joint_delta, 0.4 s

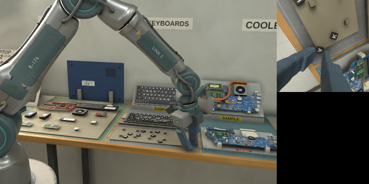R joints 36 30 103 11 33 58, 534 -339 18, 27 -6 -96, 94 -22 28, 18. Torso joints 27. Base. Camera -217 -658 427, 77 58 -27, 60 -80 2

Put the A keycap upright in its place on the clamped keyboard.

R500506502503492497500
